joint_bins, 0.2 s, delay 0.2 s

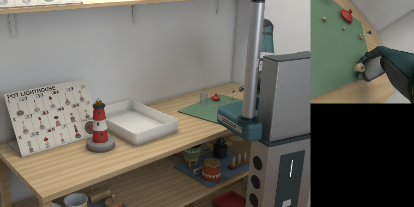R joints 33 48 105 -11 -16, 552 -314 25, -6 -16 -99, 94 -35 0, 26, tips 15 28 124, 24 69 126, 6 69 125. Torso joints 610. Base. Camera -1275 1140 833, 86 -39 -33, -41 -91 0

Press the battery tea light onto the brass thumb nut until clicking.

128 119 131 134 128 30 128 128 128 128 128 128 128 128 128 128 128 128 128
